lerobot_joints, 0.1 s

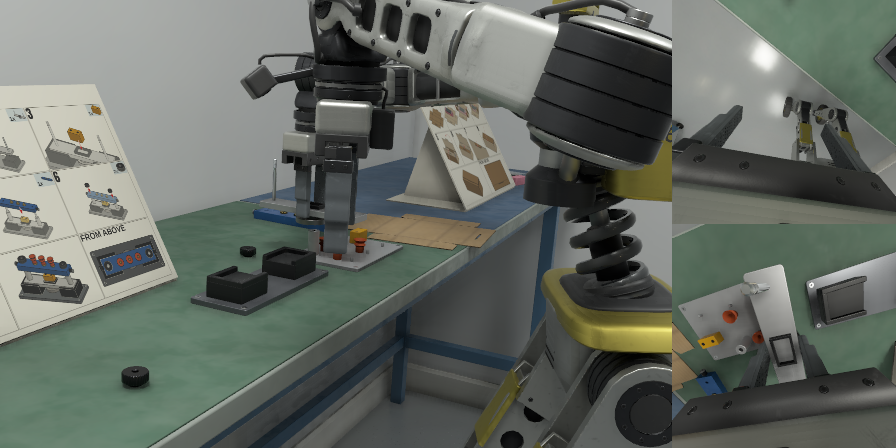R joints 78 49 -79 119 -96 96 -84, 377 -173 87, 0 0 -100, 45 90 0, 40. L joints 89 79 -74 133 101 -102 55, 301 292 166, 0 0 -100, 0 -100 0, 110. Torso joints 405. Base. Camera 255 1020 331, 7 -97 -22, -100 -8 5
{"right_j1.pos": 77.7, "right_j2.pos": 49.0, "right_j3.pos": -78.5, "right_j4.pos": 119.1, "right_j5.pos": -96.0, "right_j6.pos": 95.8, "right_j7.pos": -84.5, "right_grip.pos": 36, "left_j1.pos": 89.5, "left_j2.pos": 79.4, "left_j3.pos": -73.6, "left_j4.pos": 133.3, "left_j5.pos": 101.0, "left_j6.pos": -101.6, "left_j7.pos": 55.0, "left_grip.pos": 100, "t1.pos": 405.3, "forward.pos": 0.0, "left.pos": 0.0, "turn_left.pos": 0.0}

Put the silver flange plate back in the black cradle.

{"right_j1.pos": 79.2, "right_j2.pos": 45.6, "right_j3.pos": -79.5, "right_j4.pos": 118.1, "right_j5.pos": -95.5, "right_j6.pos": 95.9, "right_j7.pos": -73.0, "right_grip.pos": 0, "left_j1.pos": 89.5, "left_j2.pos": 79.5, "left_j3.pos": -73.6, "left_j4.pos": 133.3, "left_j5.pos": 101.1, "left_j6.pos": -101.6, "left_j7.pos": 55.0, "left_grip.pos": 100, "t1.pos": 404.9, "forward.pos": -0.1, "left.pos": 0.0, "turn_left.pos": 0.0}
